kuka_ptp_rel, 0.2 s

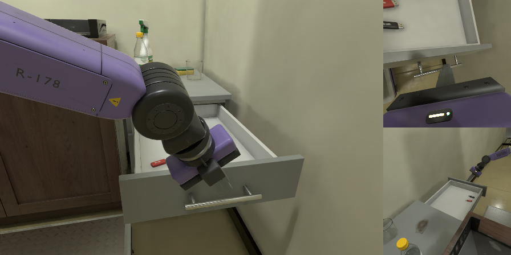R joints -56 -50 39 104 52 -32 -96, 598 -112 68, 50 30 -81, 85 0 53, 0. Torso joints 392. Camera 440 -471 367, 21 89 -41, 97 -23 2

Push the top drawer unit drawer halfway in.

PTP_REL {A1 0.64, A2 0.75, A3 -0.46, A4 0.59, A5 -1.46, A6 -0.83, A7 0.99}
GRIP(0.8)
